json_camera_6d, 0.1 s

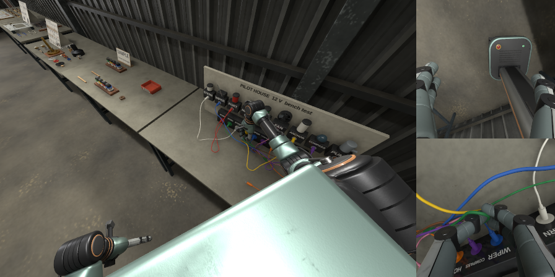R 220 -3 847, 0 59 81, -42 -73 54, 0, tips 0 -6 147, 12 3 147, -12 9 147. L -302 413 524, 1 59 80, 93 -29 20, 126, tips 0 75 145, 12 -74 147, -12 -74 147. Base. Head -26 53. Camera 798, 0 -60 -80
{"right": {"position": [0.220, -0.003, 0.847], "rotation": [-0.909, 0.337, -0.246, -0.417, -0.731, 0.540], "gripper": 0.000, "thumb": [0.000, -0.006, 0.147], "index": [0.012, 0.003, 0.147], "middle": [-0.012, 0.009, 0.147]}, "left": {"position": [-0.302, 0.413, 0.524], "rotation": [-0.356, -0.749, 0.559, 0.934, -0.294, 0.202], "gripper": 0.126, "thumb": [0.000, 0.075, 0.145], "index": [0.012, -0.074, 0.147], "middle": [-0.012, -0.074, 0.147]}, "base": [0.000, 0.000, 0.000], "head": [-0.451, 0.931]}

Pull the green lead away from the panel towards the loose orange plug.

{"right": {"position": [0.217, -0.007, 0.846], "rotation": [-0.906, 0.341, -0.250, -0.423, -0.731, 0.536], "gripper": 0.000, "thumb": [0.000, 0.001, 0.143], "index": [0.012, 0.000, 0.145], "middle": [-0.012, 0.003, 0.145]}, "left": {"position": [-0.302, 0.413, 0.524], "rotation": [-0.356, -0.749, 0.559, 0.934, -0.294, 0.201], "gripper": 0.126, "thumb": [0.000, 0.075, 0.145], "index": [0.012, -0.074, 0.147], "middle": [-0.012, -0.074, 0.147]}, "base": [0.000, 0.000, 0.000], "head": [-0.451, 0.931]}
